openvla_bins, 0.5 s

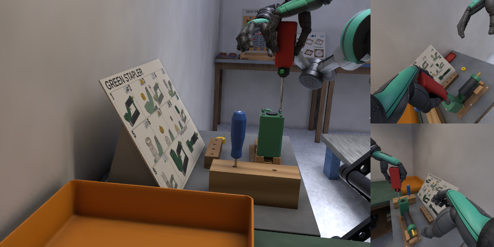R 232 -233 1159, 6 92 -39, -83 -17 -54, 74, tips 15 2 125, 21 91 125, 4 91 125, -12 92 122, -28 93 108. L 243 -184 909, -12 94 31, 90 23 -36, 36, tips 15 -18 124, 21 -69 125, 4 -69 125, -13 -62 122, -28 -65 109. Base. Camera 1186, 2 -96 -27

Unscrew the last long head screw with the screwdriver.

128 128 128 128 128 128 196 128 128 128 128 128 128 128 128 128 128 128 128 128 128 128 128 128 128 128 128 128 56 128 128 128 128 128 128 128 128 128 128 128 128 128 128 128 128 128 128
